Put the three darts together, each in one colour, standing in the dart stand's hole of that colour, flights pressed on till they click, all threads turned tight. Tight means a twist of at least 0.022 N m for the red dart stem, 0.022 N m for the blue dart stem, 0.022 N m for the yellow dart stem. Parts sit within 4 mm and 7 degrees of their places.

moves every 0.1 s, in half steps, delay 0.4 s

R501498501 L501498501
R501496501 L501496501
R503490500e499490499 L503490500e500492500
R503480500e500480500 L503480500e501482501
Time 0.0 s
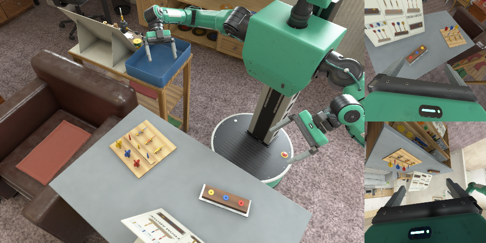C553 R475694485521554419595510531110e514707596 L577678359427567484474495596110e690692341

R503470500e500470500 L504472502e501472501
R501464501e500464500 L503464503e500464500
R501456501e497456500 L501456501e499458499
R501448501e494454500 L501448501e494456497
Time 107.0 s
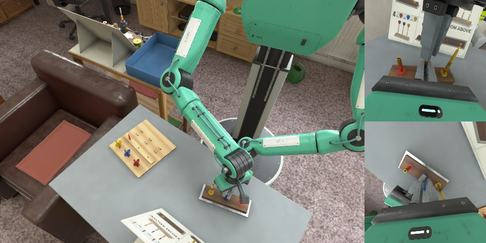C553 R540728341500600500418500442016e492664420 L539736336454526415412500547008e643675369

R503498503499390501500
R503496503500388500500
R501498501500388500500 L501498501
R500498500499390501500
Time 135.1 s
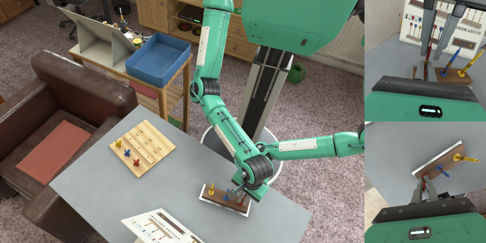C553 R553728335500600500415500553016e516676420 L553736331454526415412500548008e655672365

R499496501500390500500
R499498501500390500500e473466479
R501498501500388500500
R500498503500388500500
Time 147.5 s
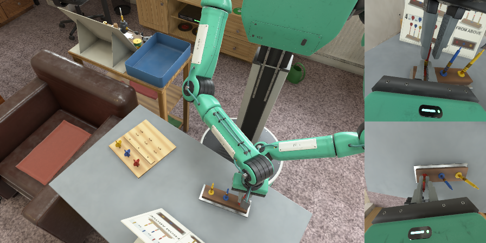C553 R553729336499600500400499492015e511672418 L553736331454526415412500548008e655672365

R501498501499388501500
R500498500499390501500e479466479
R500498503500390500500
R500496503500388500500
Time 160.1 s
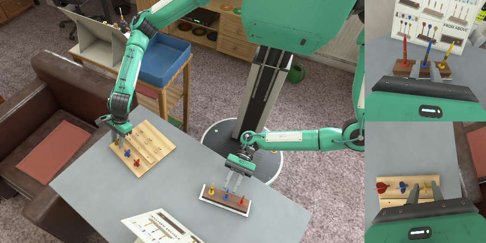C553 R426738400479594473422500562033e456659501 L542735343454526415412500547026e647676370

hold
R503480500
R507462498499498501500
R528448487500488500500
R554444473504476498500
R581452457506464500500
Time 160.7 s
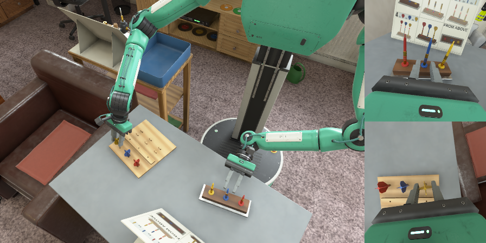C553 R426738400479594474422500562033e456659502 L542735343454526415412500547026e647676370

R602466448507456498500
R611474444507454498500
R611476444507452498500
R611476444507452498500
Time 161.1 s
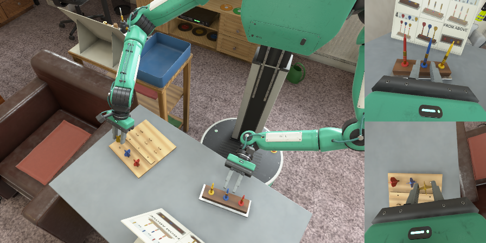C553 R434727396482594472414499552033e453656500 L542735343454526415412500547026e647676370

R609474444505452497500
R609474444503452497500
R611474444499450499500
R611474444497450497500
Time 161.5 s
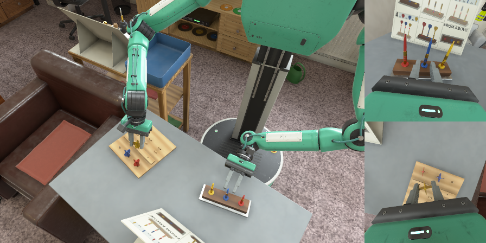C553 R457722383493596473402498519033e455661489 L542735343454526415412500547026e647676370

R610474445497452497500
R610474445497452497500
R609474444497452497500
R610474442497452497500
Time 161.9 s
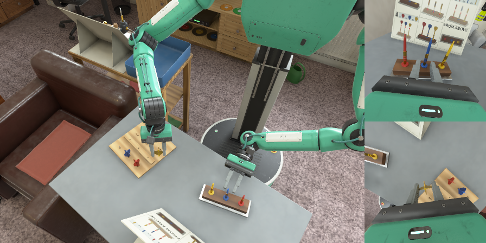C553 R484717369506596474403500477033e459665474 L542735343454526415412500547026e646676370

R609478444496452496500
R597492447494456498500
R581506454491464498500
R558512468494474498500
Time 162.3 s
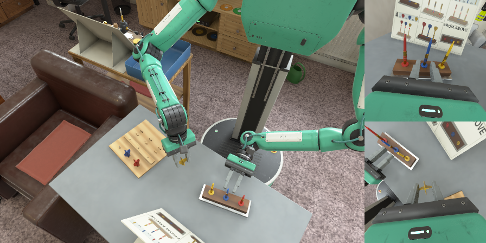C553 R507711357517596477417501444033e466667456 L542735343454526415412500547026e646676370

R533510484496484499500
R514504493
R504502501499498499500
hold
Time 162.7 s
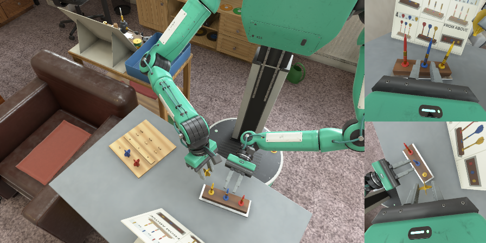C553 R524712347526594479436500423033e473668443 L542735343454526415412500547026e646676370

R501498501
hold
hold
hold
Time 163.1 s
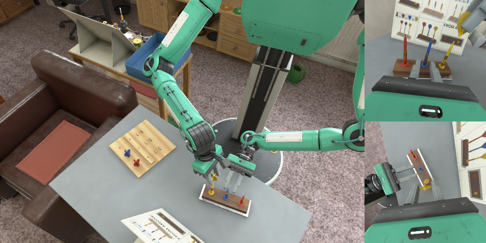C553 R526713346527594479439500421033e474669443 L542735343454526415412500547026e646676370

hold
R500498503
hold
R500498503
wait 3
R504504498497500503500
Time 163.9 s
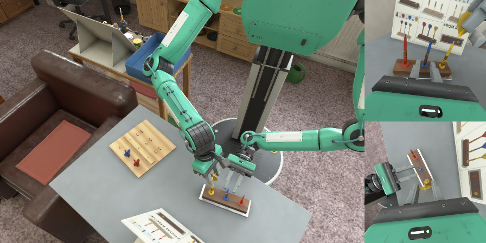C553 R526713346527594479438500421033e474669443 L542735343454526415412500547026e647676370

R508506494496500504500
R508506497
R504506498
R501504501
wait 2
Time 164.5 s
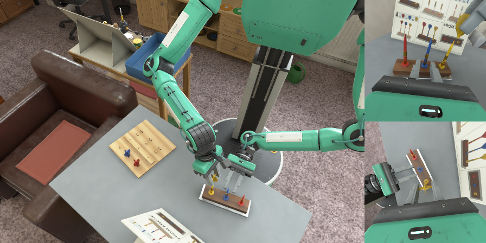C553 R527714345526594477439498421033e475669442 L542735343454526415412500547026e647676370

hold
hold
hold
R500500500
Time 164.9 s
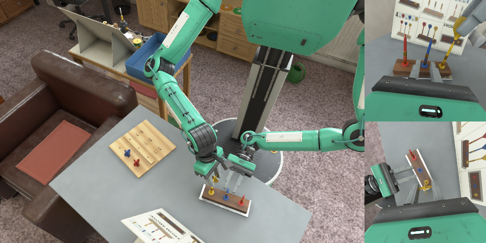C553 R527715345526594477439497421033e475669442 L542735343454526415412500547026e647676370

R500502500
R501504501
R503506503
R501506501
R501506501
R500508503
R500512503
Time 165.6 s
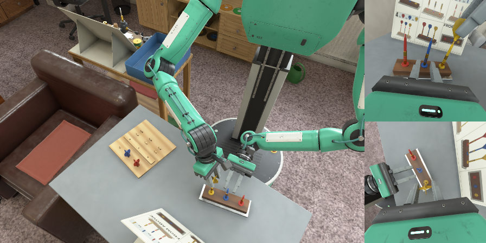C553 R527716345526594477439497421033e476670442 L542735343454526415412500547026e647676370

R500516503
R501520501501500501500
R500522503
hold
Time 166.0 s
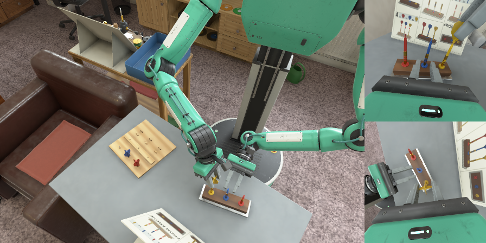C553 R527717345526594477439497421033e476670443 L543735343454526415412500547026e646676370

hold
R501504501506500500500
R503496500510500498500
R503496497507500498500
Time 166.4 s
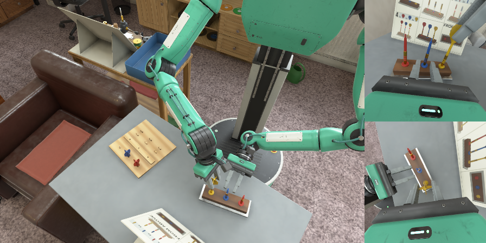C553 R527719345526594476439497421033e476670443 L543735343454526415412500547026e646676370

R500496500504500498500
R502496504
hold
R501500501
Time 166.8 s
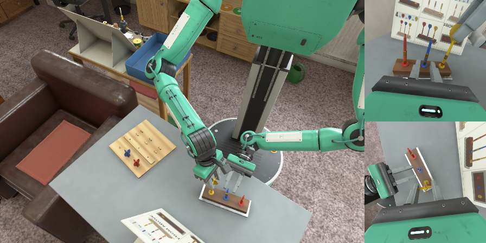C553 R527719344527594481439501421033e477670441 L542735343454526415412500547026e646676370

R501502501
R501502501499500501500
R501500501
hold
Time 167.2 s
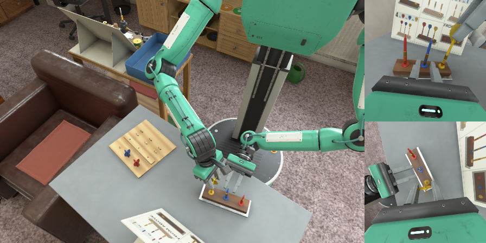C553 R527718344527594481439502421033e477670440 L542735343454526415412500547026e647676370

R501500501499500501515
hold
hold
hold
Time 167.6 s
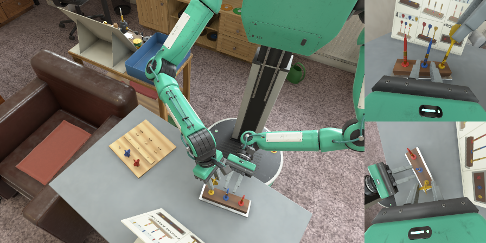C553 R527719344526595481439501421033e477670441 L542735343454526415412500547026e647676370

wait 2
R501482501
R499462504500502500500
R482446514503510500500e476480503
R461446526504520501500
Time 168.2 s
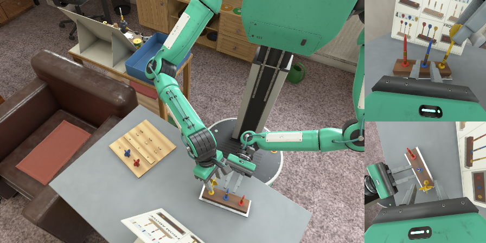C553 R527719344526595481439501421048e477670441 L542735343454526415412500547026e647676370

R428466543504536504500
R403496558506548502500
R389514562506554502500
R387522558504556504500
